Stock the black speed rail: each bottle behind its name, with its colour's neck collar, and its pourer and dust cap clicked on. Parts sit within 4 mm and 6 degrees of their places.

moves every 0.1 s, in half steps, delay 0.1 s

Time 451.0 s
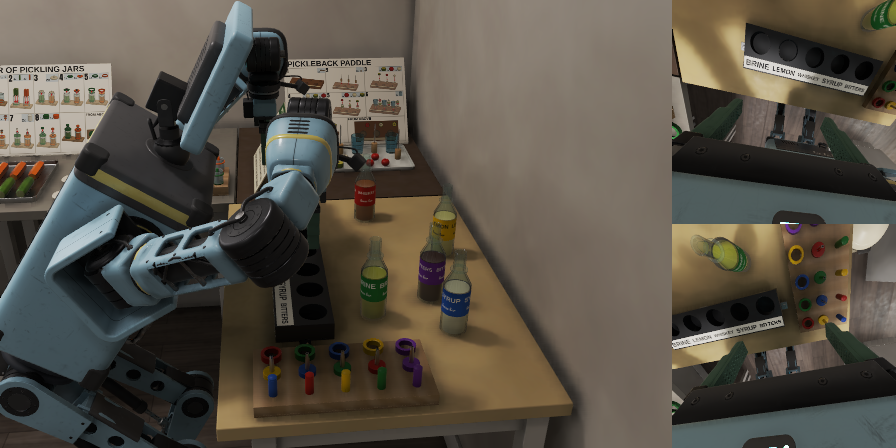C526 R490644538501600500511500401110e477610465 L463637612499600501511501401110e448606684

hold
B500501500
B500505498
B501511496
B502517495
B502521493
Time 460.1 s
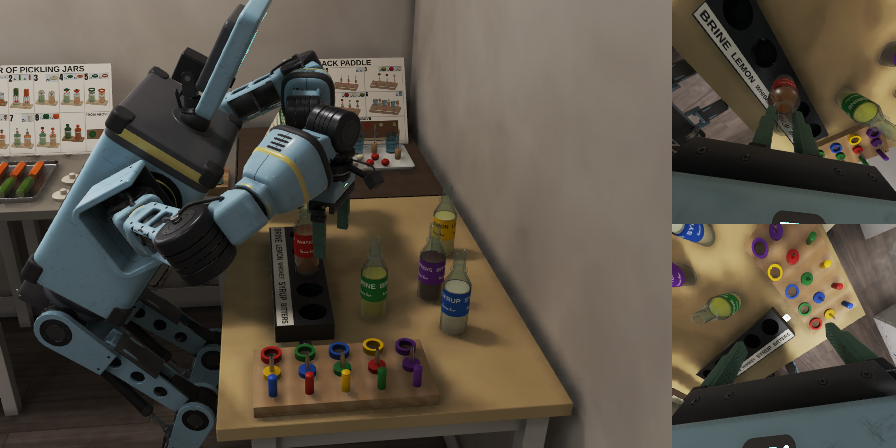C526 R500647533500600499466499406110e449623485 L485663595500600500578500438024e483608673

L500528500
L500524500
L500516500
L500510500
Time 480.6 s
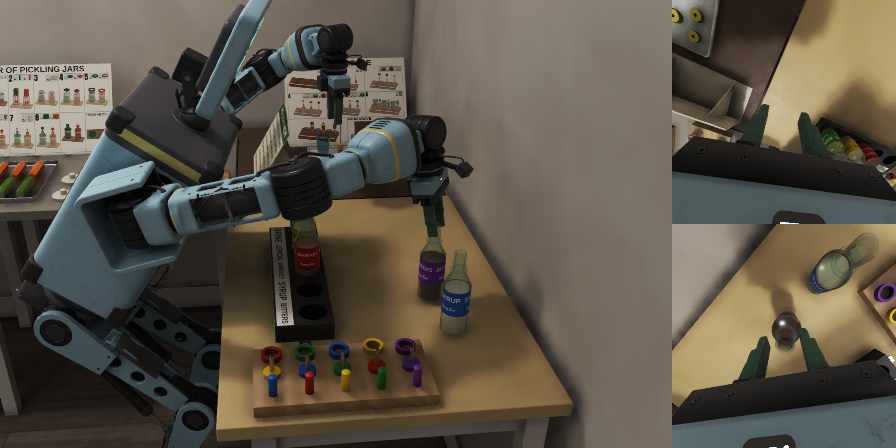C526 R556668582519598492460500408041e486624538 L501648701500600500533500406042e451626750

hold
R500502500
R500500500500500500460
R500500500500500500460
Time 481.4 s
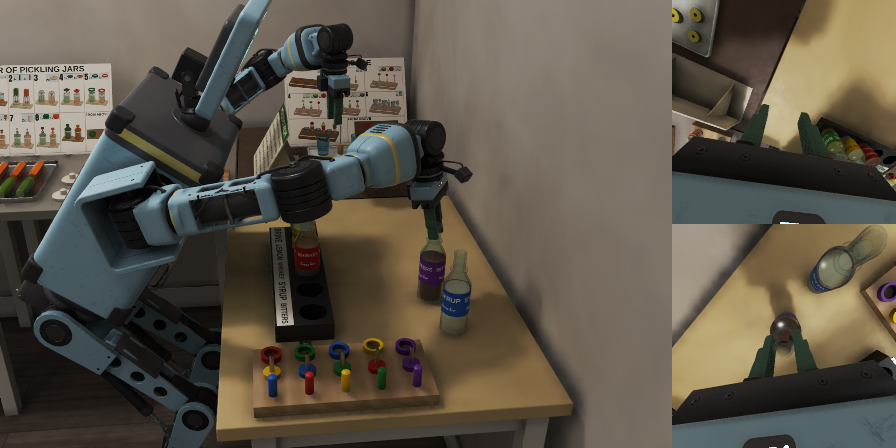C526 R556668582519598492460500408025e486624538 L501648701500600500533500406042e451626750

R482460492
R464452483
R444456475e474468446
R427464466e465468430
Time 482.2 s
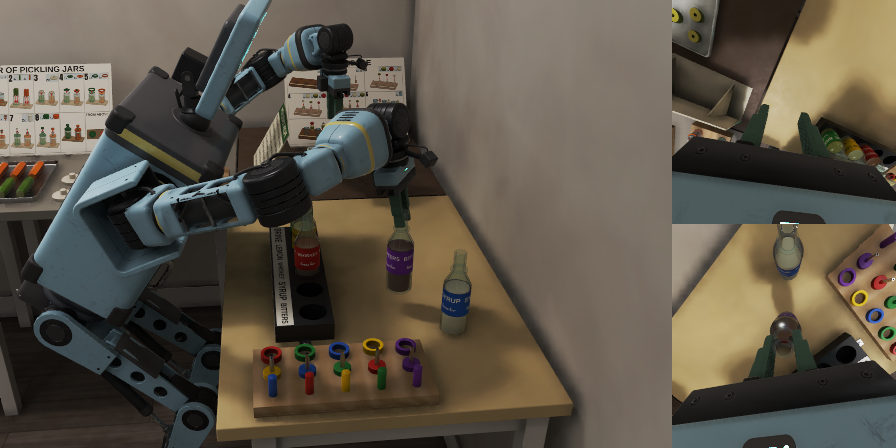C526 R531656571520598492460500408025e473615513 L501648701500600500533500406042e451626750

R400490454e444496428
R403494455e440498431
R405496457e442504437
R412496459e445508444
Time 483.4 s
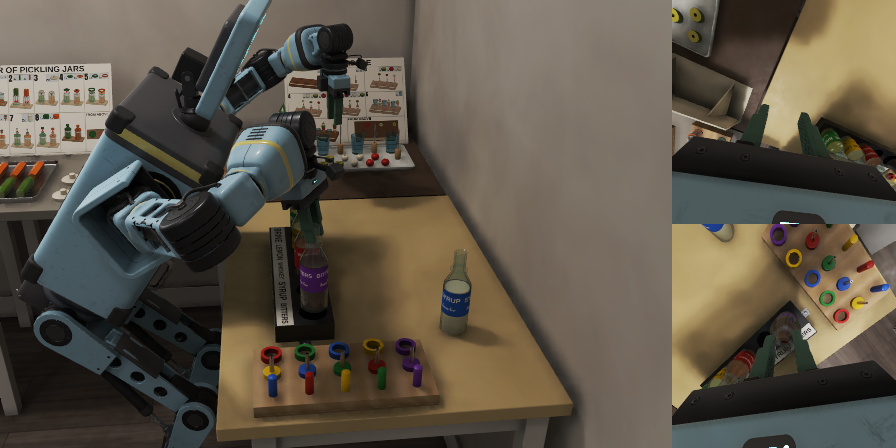C526 R492655552520598492461500408025e450618488 L501648701500600500533500406042e451626750

R494522501
R496524501
R500522500
R500526500
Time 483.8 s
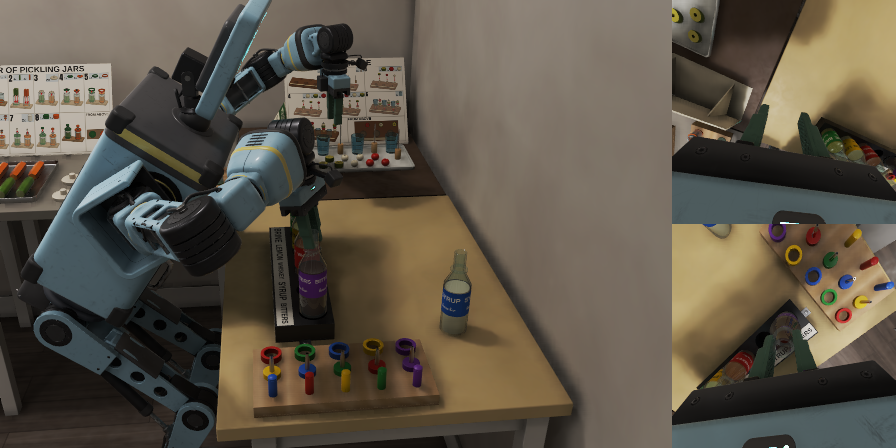C526 R491660552520598492461500408025e451621487 L501648701500600500533500406042e451626750

R500530500
R498526500
R498522500
R498516500
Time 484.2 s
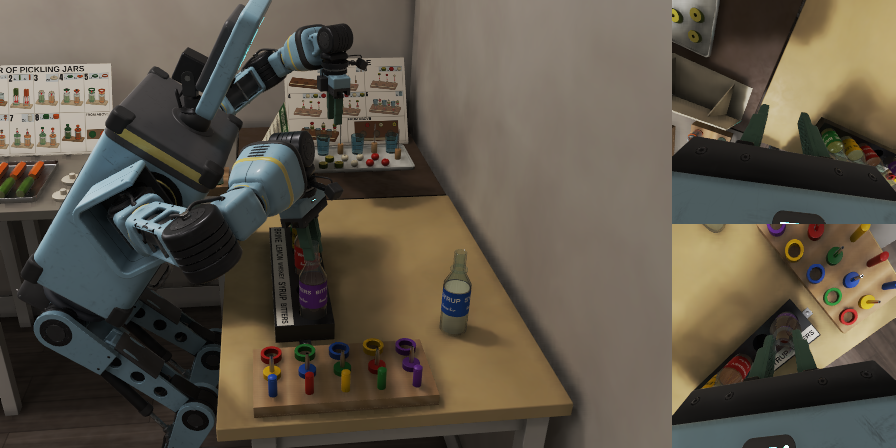C526 R491666552520598492461500408025e451623487 L501648701500600500533500406042e451626750

R500510500
hold
hold
R500498500
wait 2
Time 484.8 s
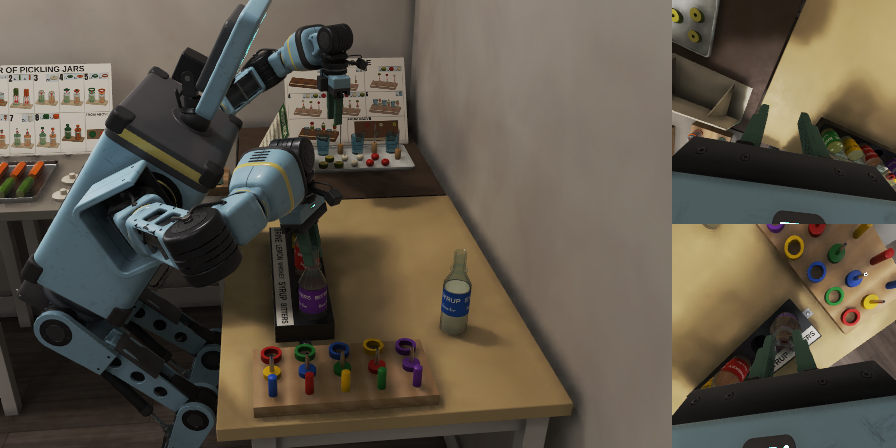C526 R491668552520598492461500408025e451624486 L501648701500600500533500406042e451626750

hold
R500500500500500500517
hold
hold
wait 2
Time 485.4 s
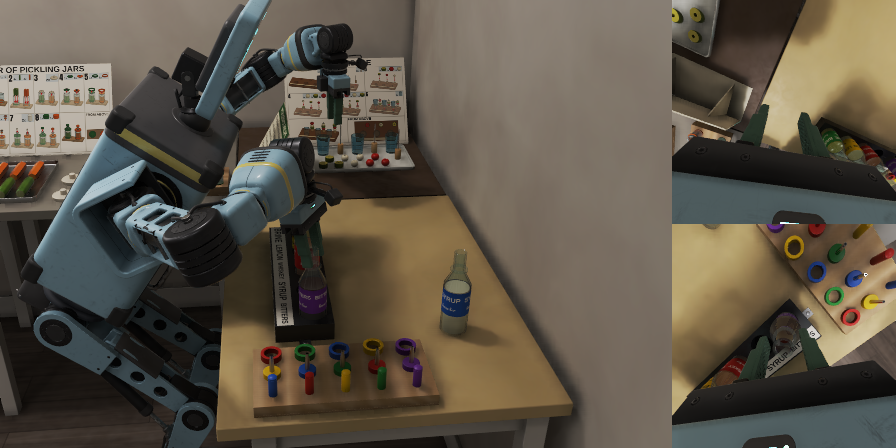C526 R491668552520598492461500408042e451624486 L501648701500600500533500406042e451626750

R502484500
R506464501
R525452501
R549450500
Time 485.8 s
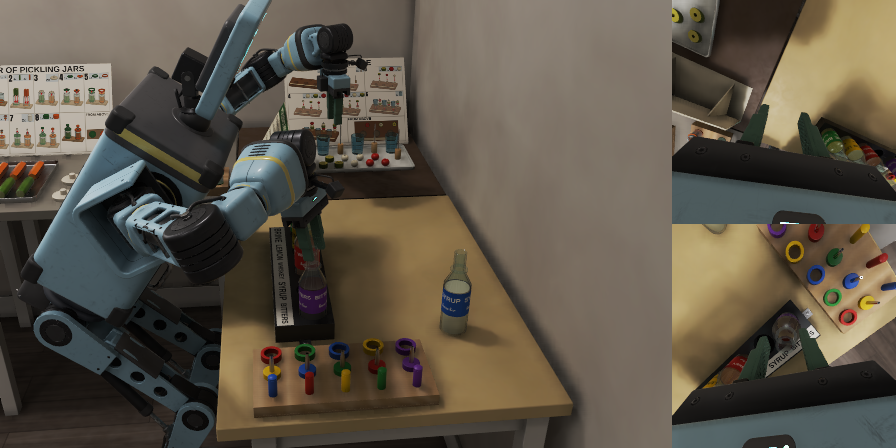C526 R494661552520598492461500408042e452622488 L501647701500600500533500406042e451626750

R574460501
R594472501e538482537
R604482499e542484542
R608490500e544492544
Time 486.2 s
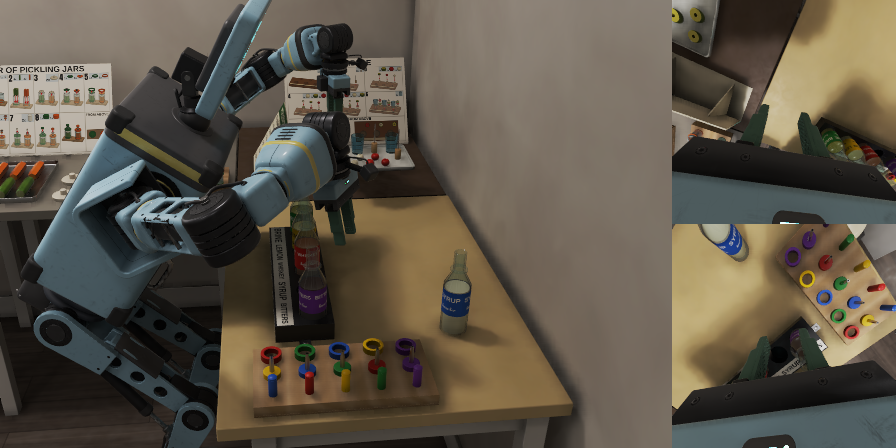C526 R513654552519598492461500408042e460618495 L501648701500600500533500406042e451626750

R610498499e549498549
R610504499e550500553
R610510499500502498500e549504557
R610512499e550506565
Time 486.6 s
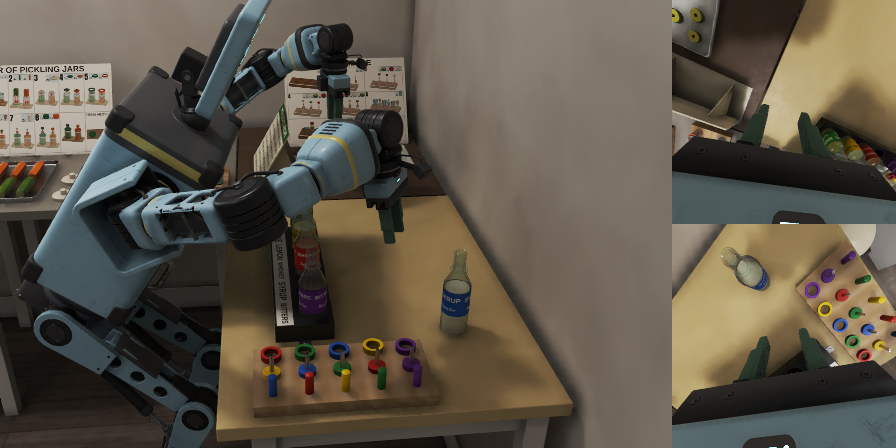C526 R537654552518598492460500408042e471618507 L501648701500600500533500406042e451626750

R610512497
R606514498
R592514499
R574512501
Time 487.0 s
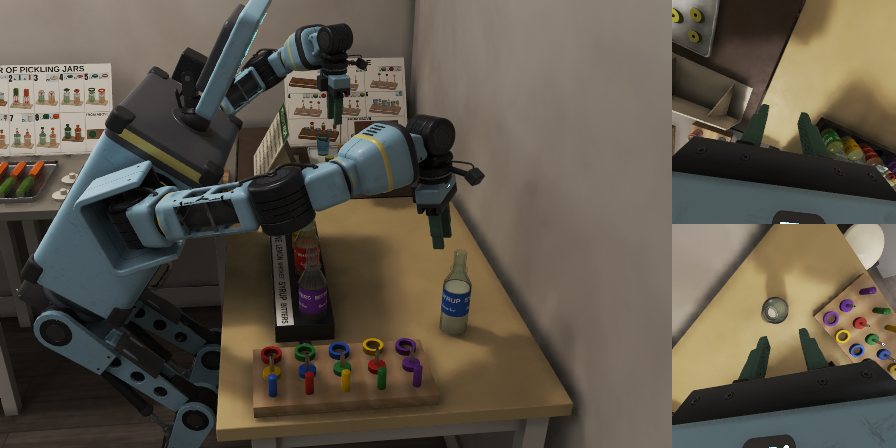C526 R559657552518598492460500408042e481621524 L501648701500600500533500406042e451626750

R545508501498500498500
R518502500
hold
hold
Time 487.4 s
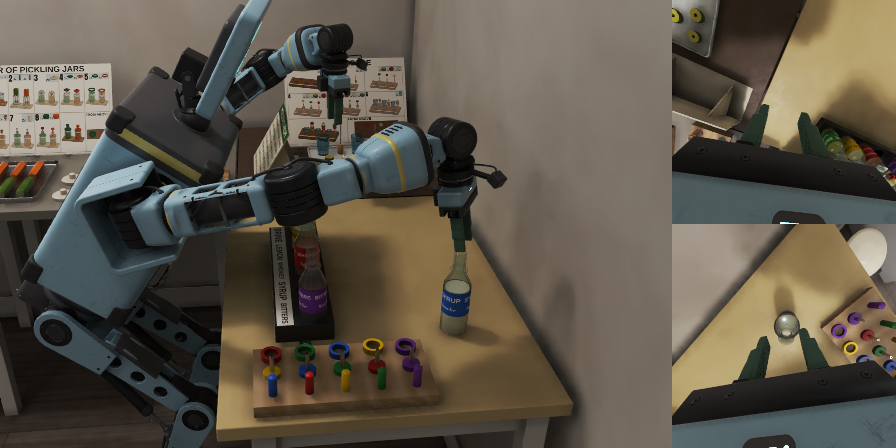C526 R565658552518598491460499408042e484622531 L501648701500600500533500406042e451626750

R500522498
R498544498
R498548498
R498538500 L500500500
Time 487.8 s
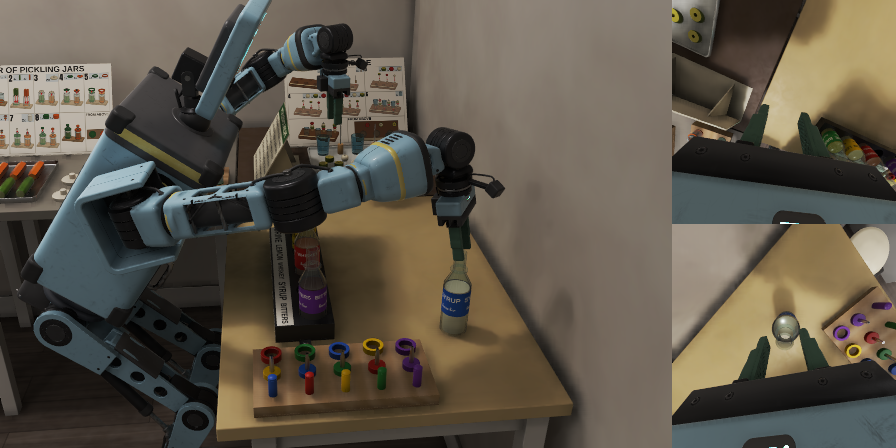C526 R565665552519598491460500408042e484625528 L501648701500600500533500406042e451626750

R498526500
R500512500
R500504500
R500502500
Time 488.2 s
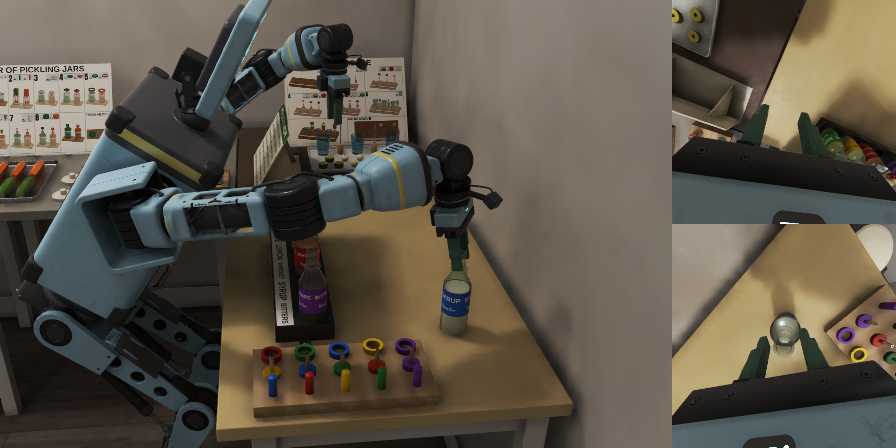C526 R564668552519598491460500408042e484627527 L501648701500600500533500406042e451626750

hold
R500500500500500500460
R500500500500500500460
R500500500500500500460
hold
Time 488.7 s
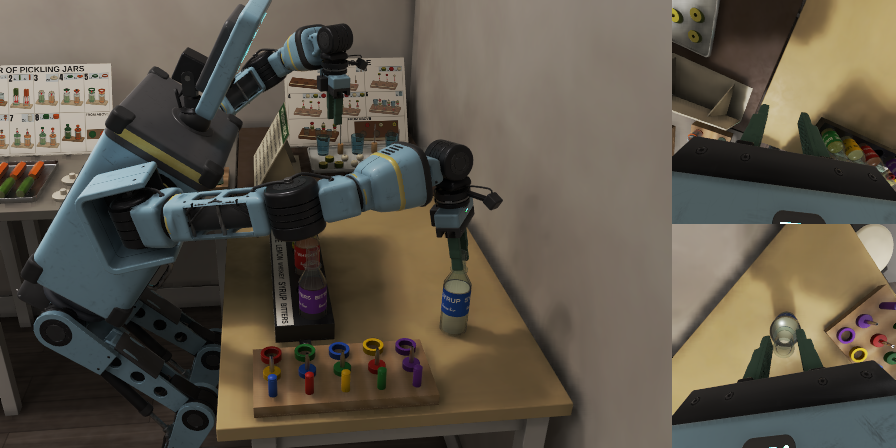C526 R564669552519598491460500408024e484627527 L501648701500600500533500406042e451626750

R498496500
R488480502
R473458508
R448450515
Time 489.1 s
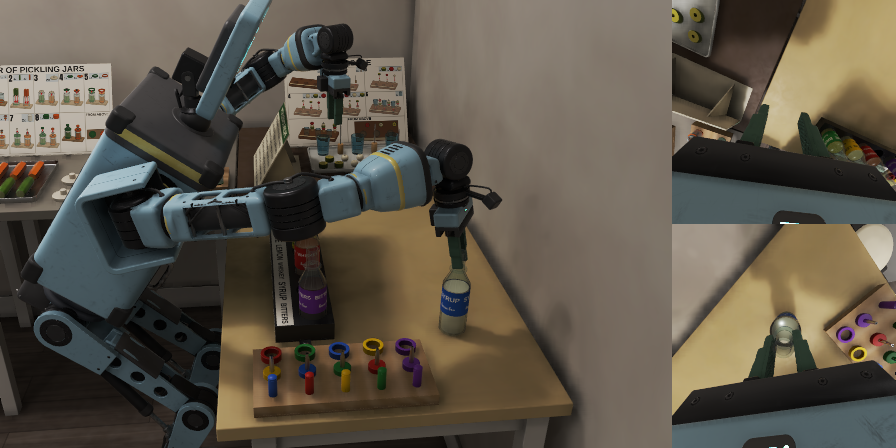C526 R563666552519598491460499408024e483625525 L501648701500600500533500406042e451626750

R425456522
R409468525e461474443
R400476529e462478447
R394482530e463482453
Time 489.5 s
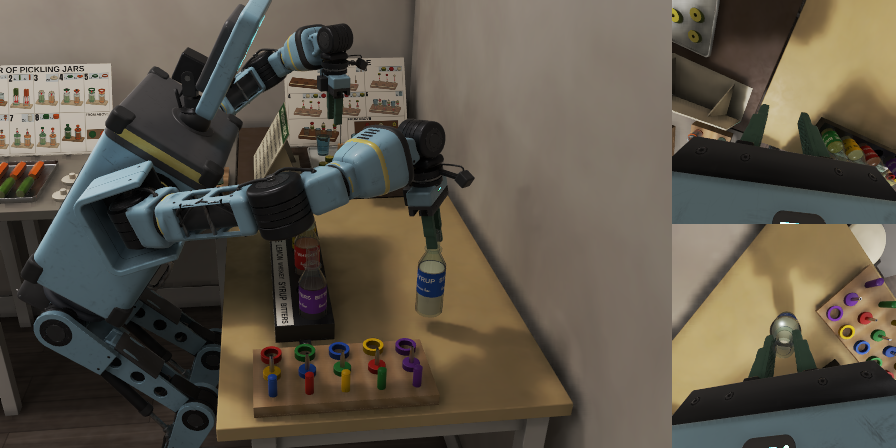C526 R546658557519598491460500408024e475620513 L501648701500600500533500406042e451626750

R392486531e467488458
R394490530e468486464
R394492530
R392494531
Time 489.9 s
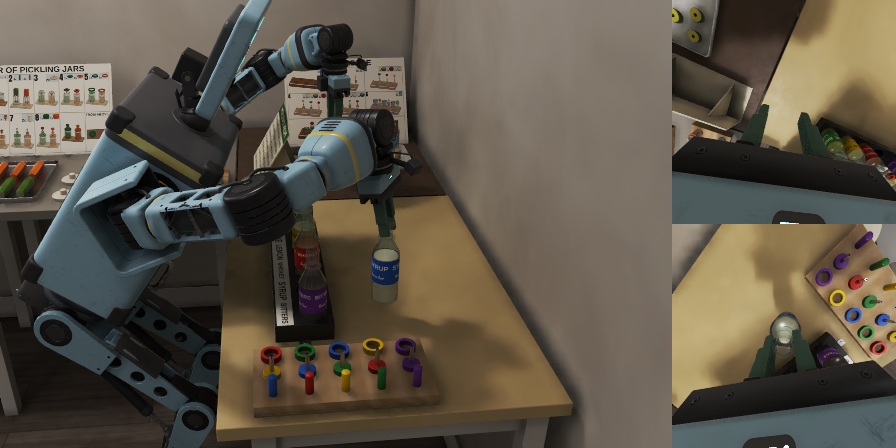C526 R523656564520598491460500408024e469617505 L501648701500600500533500406042e451626750

R394496530
R398496530e481484488
R402496529e484480493
R417496524e487480497
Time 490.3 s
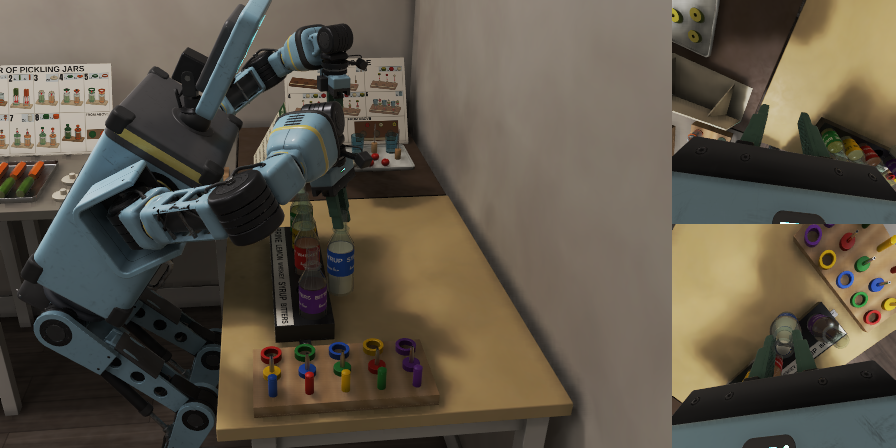C526 R500656570519598491460500408024e465614503 L501648701500600500533500406042e451626750

R439496519
R468498511502500500500
R491498504
hold
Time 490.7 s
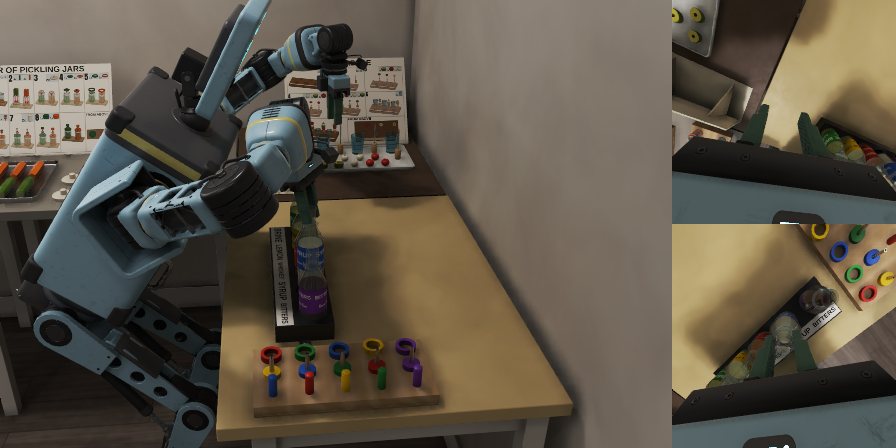C526 R489656573520598492460501408024e464612503 L501648701500600500533500406042e451626750

hold
R498508500
R496516501
R498520500
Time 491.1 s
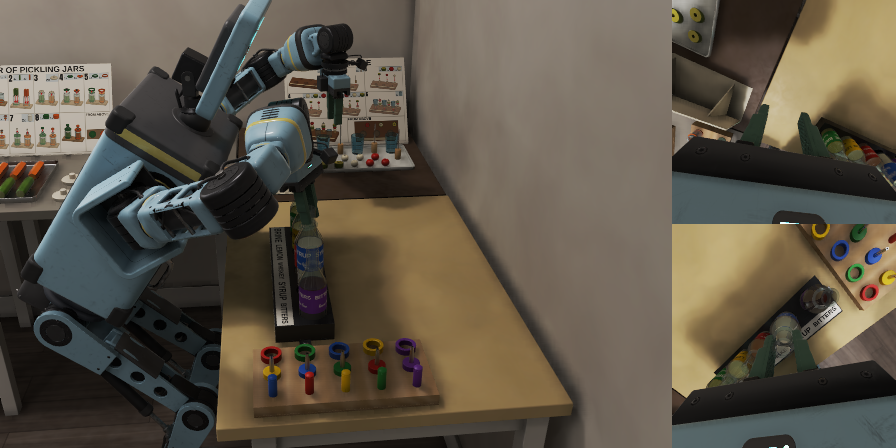C526 R489657573520598492460501408024e464613502 L501648701500600500533500406042e451626750

R500522500
R500526500
R498528500
R498528500
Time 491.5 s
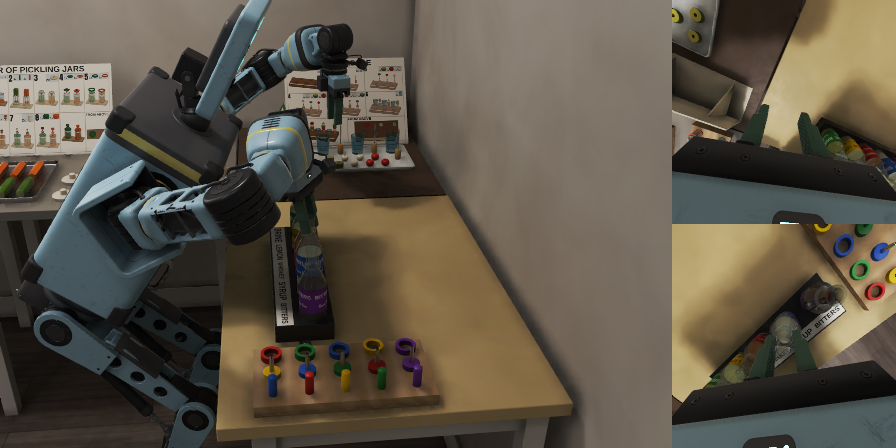C526 R489663573520598492460501408024e465616502 L501648701500600500533500406042e451626750

R500524500
R500516500
R500508500e500500500
R500502500e498496498
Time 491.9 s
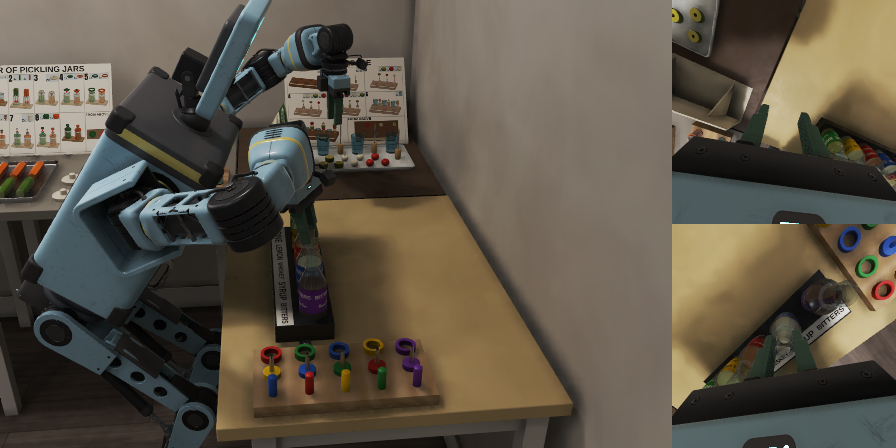C526 R489668573520598492460501408024e466617502 L501648701500600500533500406042e451626750

Re498496500
hold
R500500500
R500502500500500500518
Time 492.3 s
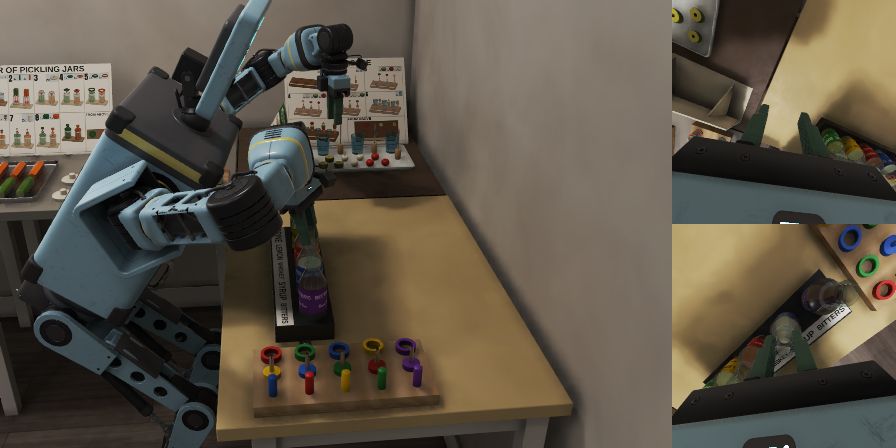C526 R489668573520598492460501408024e466617502 L501648701500600500533500406042e451626750

hold
hold
hold
R500496500
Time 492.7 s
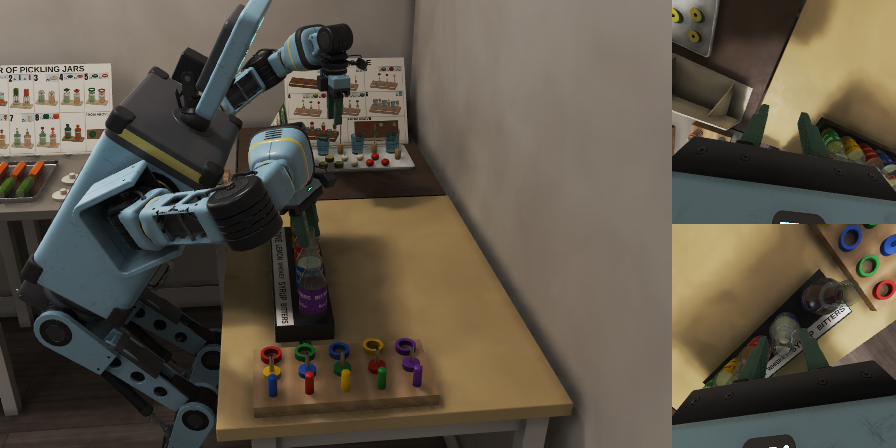C526 R489668573519598492460501408042e466617502 L501648701500600500533500406042e451626750

R500474500
R500450498
R499442486501504504500
R500446469501508506511
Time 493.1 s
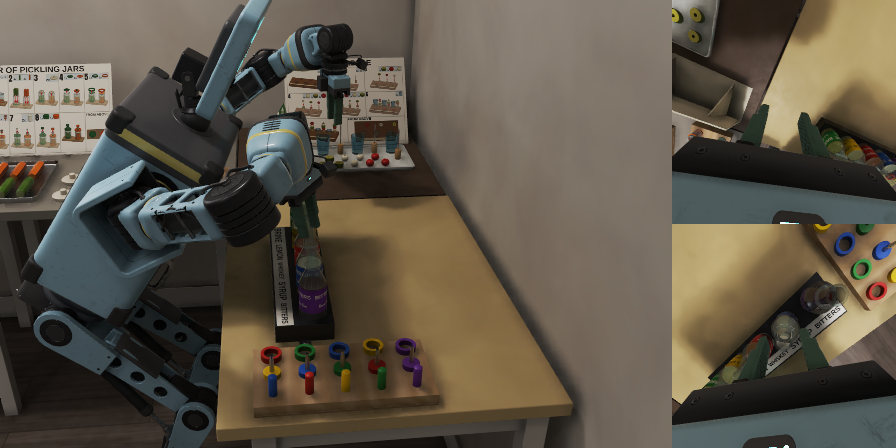C526 R489659572519598492459501409042e464614501 L501648701500600500533500406042e451626750

R499460447504508507500e462500463
R499476429504508507500e452514449
R500494414503508505500e447528444
R501508408503508505500e443538441
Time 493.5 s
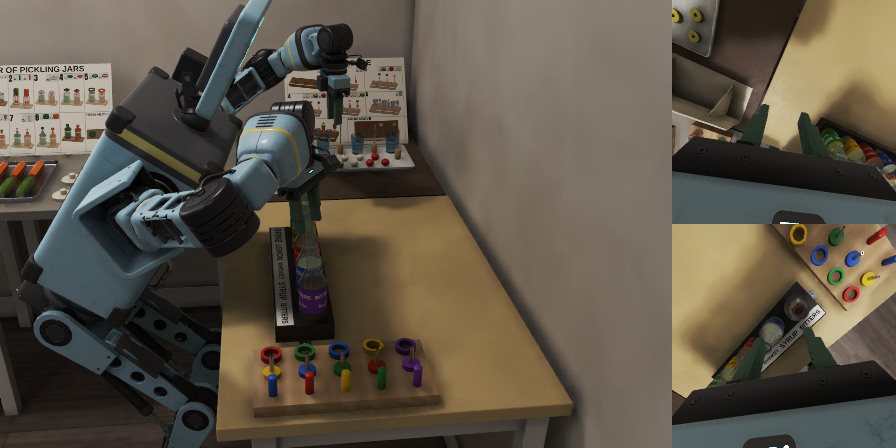C526 R489654557513599494453501412053e454617491 L501647701500600500533500406042e451626750

R500522404503510505500e439546443
R500536404501510506500e438548450
R498552413502508508500
R498560425503508505500
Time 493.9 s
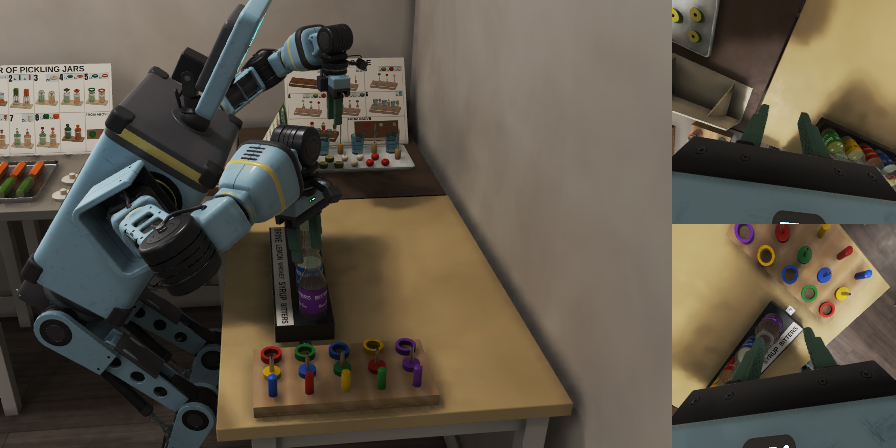C526 R488661537508600496447501415053e440628480 L501648701500600500533500406042e451626750

R501568436503508505500
R499572449501508506500
R500574459501510506500
R500568469503510505500
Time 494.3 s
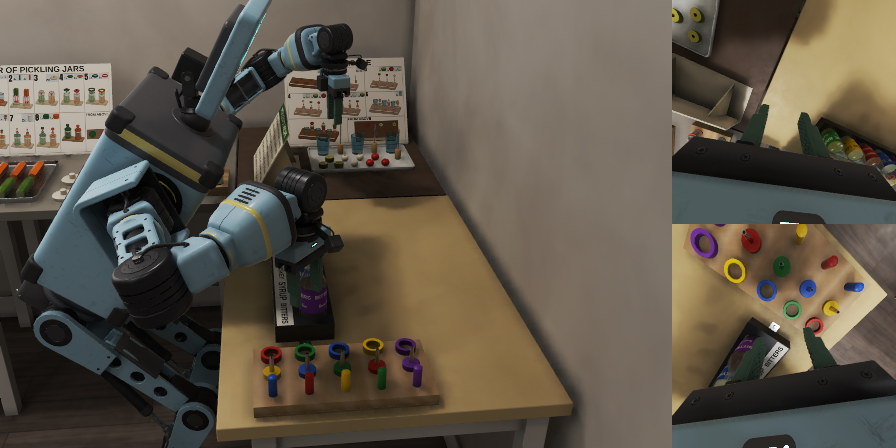C526 R488677525503600498442500419053e432637475 L501648701500600500533500406042e451626750

R497558478503508505500
R497546484501506504500
R498526492
hold
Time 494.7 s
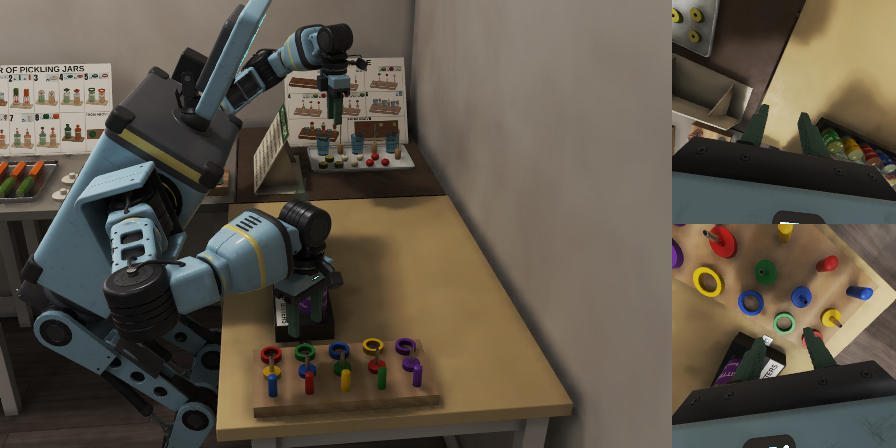C526 R488687521500600499438499421053e429641474 L501648701500600500533500406042e451626750

hold
hold
R500528502
R500556502
R498564502
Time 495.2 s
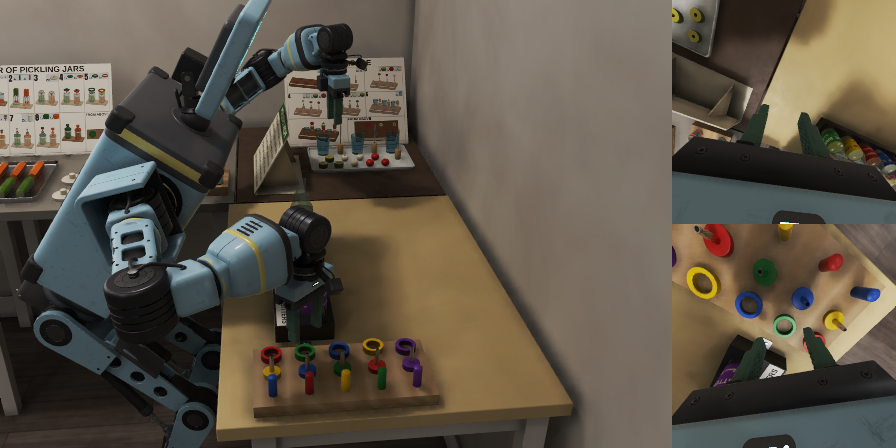C526 R488693522500600499438499421053e429642474 L501648701500600500533500406042e451626750

R498556502
R498536500
R500516500
hold
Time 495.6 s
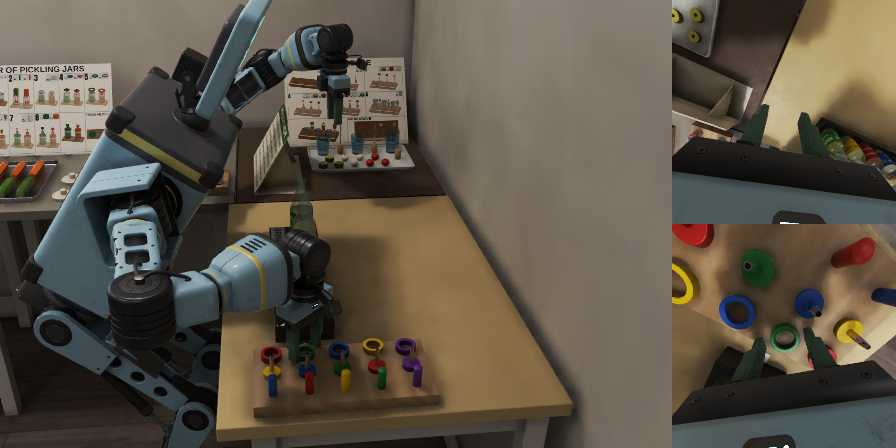C526 R488701522500600499438499421053e429644473 L501648701500600500533500406042e451626750

hold
R500500500502500500460
R500500500502500500460
R500500500500500500460
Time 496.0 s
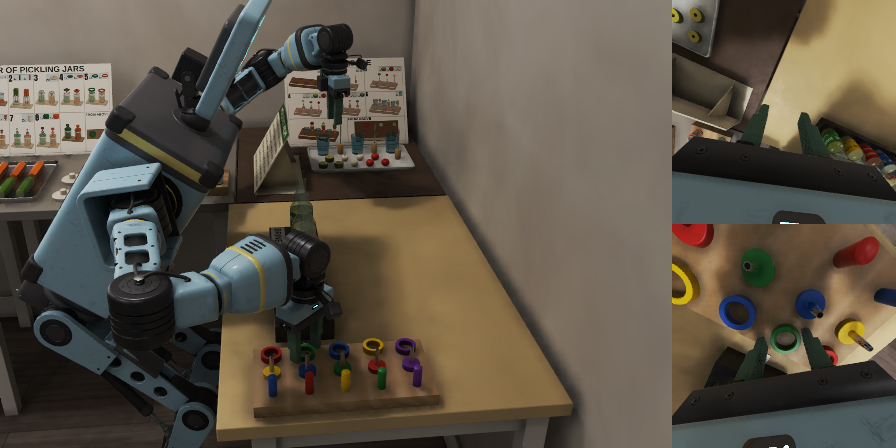C526 R488702522500600500438500421038e429644473 L501648701500600500533500406042e451626750

R500500500500500500490
R498496500500500500490e502492500
R499472504500500500490
R501444512
